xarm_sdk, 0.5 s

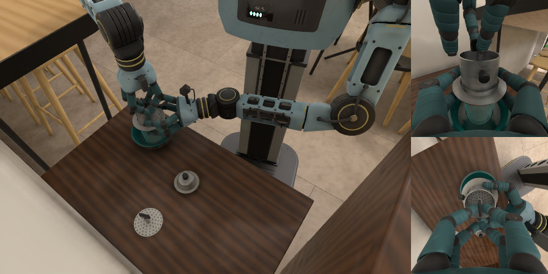R 369 -258 160, 0 0 -100, -81 59 0, 1, tips 18 -8 131, 19 10 131, -19 5 131, -19 -6 130. L 354 -269 94, 48 -87 -7, -88 -48 0, 52, tips 19 33 130, 19 -35 131, -19 -38 131, -19 38 131. Base. Camera 748 77 654, -54 -25 -80, -36 93 -5
right.set_servo_cartesian([369.1, -257.7, 160.4, 179.9, -0.3, -126.1])
right.set_gripper_position(8)
right.move_thumb(18.3, -7.6, 131.0)
right.move_index(18.6, 9.7, 131.0)
right.move_middle(-18.6, 5.4, 130.6)
right.move_ring(-18.6, -6.3, 130.3)
left.set_servo_cartesian([354.4, -268.9, 94.4, 177.8, -86.2, -59.0])
left.set_gripper_position(398)
left.move_thumb(18.6, 33.3, 130.2)
left.move_index(18.6, -35.2, 131.2)
left.move_middle(-18.6, -38.2, 131.2)
left.move_ring(-18.6, 38.4, 131.2)
base.move(0.0, 0.0, 0.0)

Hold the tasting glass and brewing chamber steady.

right.set_servo_cartesian([349.0, -255.4, 159.8, 180.1, 0.0, -65.0])
right.set_gripper_position(268)
right.move_thumb(18.3, -25.7, 131.0)
right.move_index(18.6, 24.0, 131.0)
right.move_middle(-18.6, 23.6, 130.5)
right.move_ring(-18.6, -23.3, 130.4)
left.set_servo_cartesian([354.4, -269.3, 94.7, 177.5, -86.2, -58.6])
left.set_gripper_position(286)
left.move_thumb(18.6, 7.4, 122.3)
left.move_index(18.6, 8.9, 112.9)
left.move_middle(-18.6, 8.7, 113.7)
left.move_ring(-18.6, -8.2, 113.5)
base.move(0.0, 0.1, 0.0)
